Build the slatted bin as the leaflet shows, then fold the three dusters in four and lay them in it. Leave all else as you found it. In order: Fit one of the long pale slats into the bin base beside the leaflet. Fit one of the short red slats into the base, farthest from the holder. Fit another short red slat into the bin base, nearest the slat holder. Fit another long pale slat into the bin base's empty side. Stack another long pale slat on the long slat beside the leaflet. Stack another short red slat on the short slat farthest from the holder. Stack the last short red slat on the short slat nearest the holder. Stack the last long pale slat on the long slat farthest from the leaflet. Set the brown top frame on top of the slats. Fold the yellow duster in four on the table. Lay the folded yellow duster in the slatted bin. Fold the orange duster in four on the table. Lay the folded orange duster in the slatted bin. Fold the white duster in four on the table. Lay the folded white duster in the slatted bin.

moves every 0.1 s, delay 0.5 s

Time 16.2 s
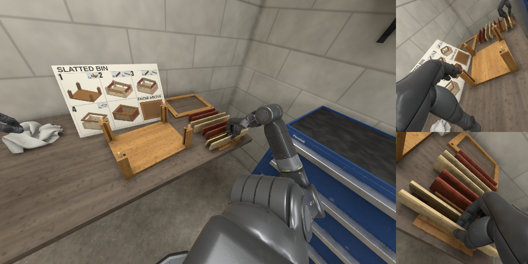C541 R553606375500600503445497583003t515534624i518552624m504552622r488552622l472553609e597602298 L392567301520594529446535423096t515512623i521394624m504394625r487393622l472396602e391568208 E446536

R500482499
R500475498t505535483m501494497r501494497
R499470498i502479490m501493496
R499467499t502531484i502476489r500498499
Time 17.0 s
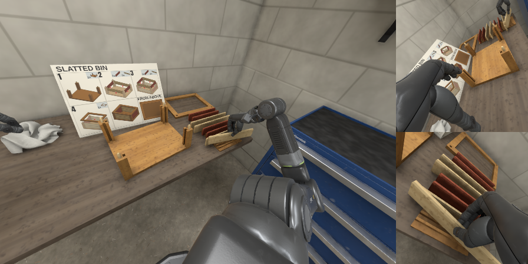C541 R553598374500600501445500583002t517538624i517556626m504553623r488549621l472553609e598597303 L392567301520594529446535423096t515512623i521394624m504394625r487393622l472396602e391568207 E446536

hold
hold
hold
R498489500
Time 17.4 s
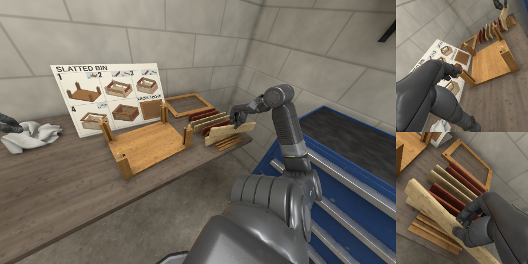C541 R553588374501600501445500583002t519537624i522555626m505553623r488550621l472553609e598593308 L392567301520594529446535423096t515512623i521394624m504394625r487393622l472396602e391568207 E446536

R495477501e504480511
R487465503t498531484i497476487e504467519
R478463504500499500500e499468524
R465472504501498500500e493474526
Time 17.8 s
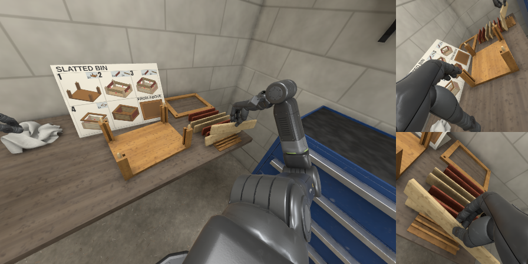C541 R553586374501600500445500583002t518537624i522555626m505554624r488550621l472553609e598592309 L392567301520594529446535423096t515512623i521394624m504394625r487393622l472396602e391568207 E446536

R454486502501496500500
R448497501501496500500
R446498501502496501500
R447499501502496501500
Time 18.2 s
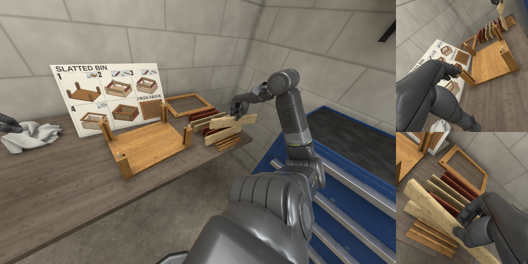C541 R549575375500600500445500583002t518536624i522554625m505553623r488551621l472553609e598582316 L392567301520594529446535423096t515512623i521394624m504394625r487393622l472396602e390568207 E446536

R447498501502495501500
R446498501502495501500
R447498501502496501500t498533484m500492495
R447499501501496501500
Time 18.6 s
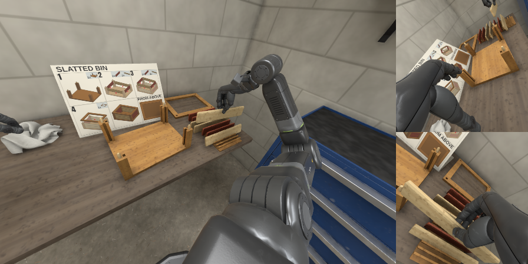C541 R529572376501600502440499580003t517536624i522554625m505553623r488551621l472553609e594574325 L392567301520594529446535423096t515512623i521394624m504394625r487393622l472396602e391568207 E446536

R448498501501496501500
R447498501502496501500
R447498501502496501500
R448498501502496501500
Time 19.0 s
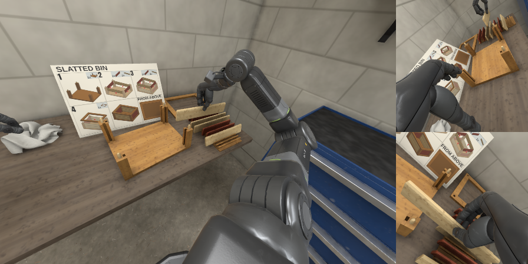C541 R508572378500600504435497576003t517536624i522554625m505553623r488551621l472553609e587564334 L392567301520594529446535423096t515512623i521394624m504394625r487393622l472396602e391568207 E446536

R447498501502496501500
R447498501502496501500e461476515
R448498501502496501500
R447498501502495501500
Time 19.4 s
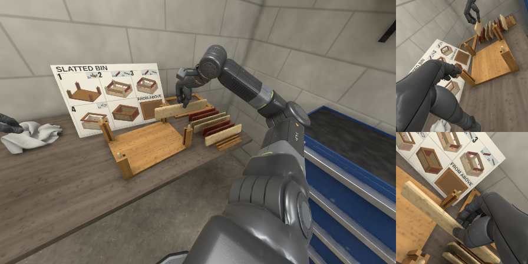C541 R487572379499600505431495572002t517536624i522554625m505553623r488551621l472553609e577552343 L392567301520594529446535423096t515512623i521394624m504394625r487393622l472396602e391568207 E446536

R447498501502496501500
R447499501502496501500
R451500501502496501500t497532484i498477487m500491494r501498499
R465506501
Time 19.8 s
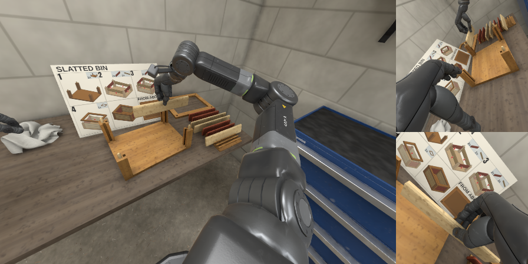C541 R466572380498600507427494568002t517536624i522554625m505553623r488551621l472553609e561541349 L392567301520594529446535423096t515512623i521394624m504394625r487393622l472396602e391568207 E446536

R482513500e483495500
R496515500i500478489r500498500e495496499
R501510499
R501504498500499500500
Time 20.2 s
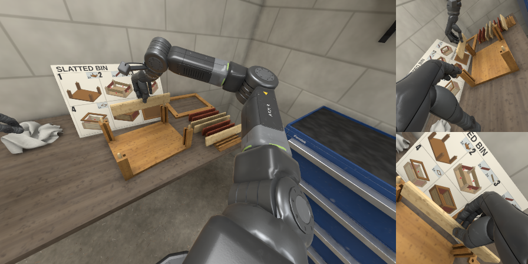C541 R445572381497600509423492564002t517536624i521554625m504553623r488551621l472553609e544534351 L393567301520594529446535423096t515512623i521394624m504394625r487393622l472396602e391568207 E446536

Ri501479489r500496499
hold
hold
Rm501491495r501499499
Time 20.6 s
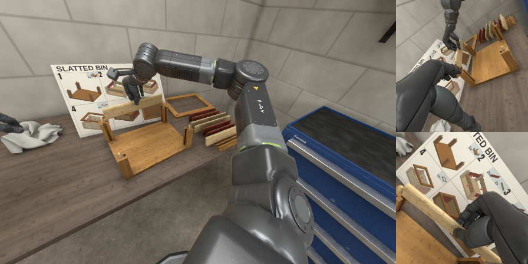C541 R441577381497599510423491563002t515536624i519554625m503553622r488551622l472553609e540532351 L393567300520594529446535423096t515512623i521394624m504394625r487393622l472396602e391568207 E446536

R501499499500501500500
R500499499
R500500499498502499500r500496499
R499500498497503498500
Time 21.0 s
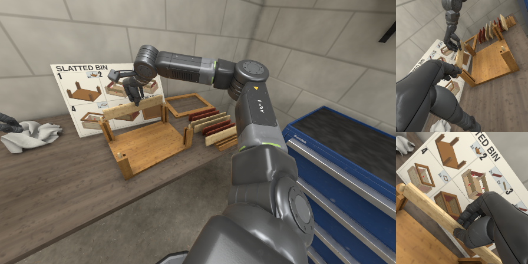C541 R441578381497600509422492562002t515536624i519554625m503552622r487551622l472553609e540532351 L393567300520594529446535423096t515512623i521394624m504394625r487393622l472396602e391568207 E446536

R499500498496503498500
R499500498496503498500m502490495r500499499
R499500499497503498500
R499499498497502498500
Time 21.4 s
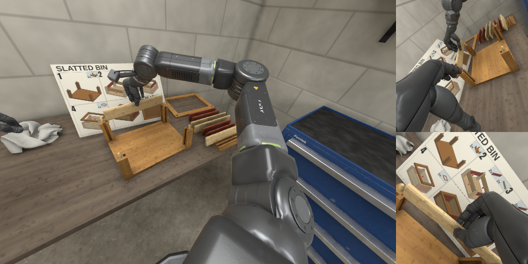C541 R440578381497600509423492563002t515536624i519554625m503552622r488551622l472553609e540532351 L393567300520594529446535423096t515512623i521394624m504394625r487393622l472396602e391568207 E446536

R500499498t499532485m501491495r501496498
hold
R500499499500501500500
R500498499
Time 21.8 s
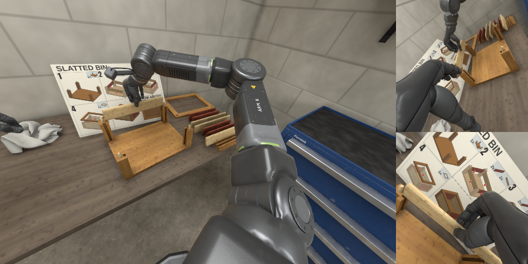C541 R440579381500600503426498567002t515536624i519554625m504553623r487551622l472553609e537531351 L393567300520594529446535423096t515512623i521394624m504394625r487393622l472396602e391568207 E446536

hold
hold
hold
R501499498
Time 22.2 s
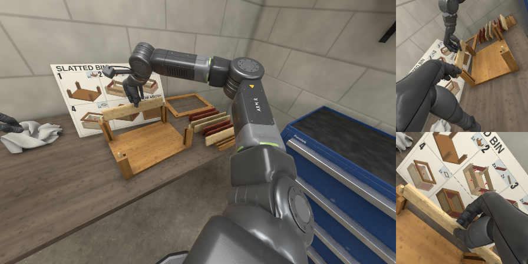C541 R440579381502600501427500568003t515536624i519554625m505553623r488551622l472553609e536531351 L393567300520594529446535423096t515512623i521394624m504394625r487393622l472396602e391568207 E446536

R501501499
R500503499
R500504499
R500504498
R501504498
R501504498
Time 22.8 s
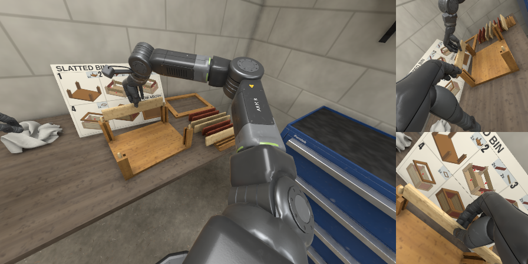C541 R440579381502600501427500568003t515535624i519554625m505553623r488551622l472553609e536531351 L393567300520594529446535423096t515512623i521394624m504394625r487393622l472396602e391568207 E446536

R501504499
R500504499
R500504499
R500504499e498497499
